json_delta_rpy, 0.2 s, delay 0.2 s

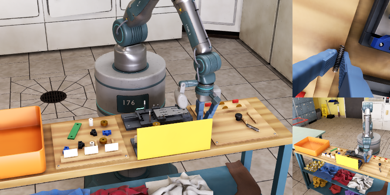R 504 240 812, 0 -3 -100, 15 -99 3, 11. Base. Camera 1927 -116 1725, -87 9 -48, 10 99 0

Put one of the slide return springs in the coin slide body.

{"arm": {"position": {"x": -0.1, "y": 0.0, "z": 21.5}, "grip": 0.10}}
